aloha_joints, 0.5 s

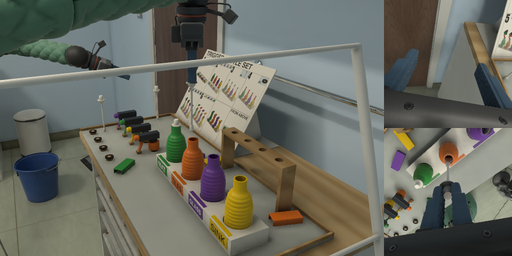R joints 117 37 -102 86 -69 96 55, 846 -190 307, 0 0 -100, -11 -99 0, 11. L joints 90 95 -92 137 27 -52 -107, 650 502 152, 91 11 -41, 12 -99 0, 78. Torso joints 568. Base. Camera 751 -970 498, 11 92 -38, 99 -12 0
[1.568, 1.663, -1.612, 2.396, 0.472, -0.909, -1.874, 0.71, 2.035, 0.643, -1.775, 1.501, -1.210, 1.673, 0.951, 0.10, 0.568, 0.000, 0.000, 0.000]

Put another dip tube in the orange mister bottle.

[1.568, 1.663, -1.611, 2.396, 0.473, -0.909, -1.874, 0.71, 2.028, 0.649, -1.779, 1.505, -1.221, 1.665, 0.948, 0.00, 0.568, 0.000, 0.000, 0.000]
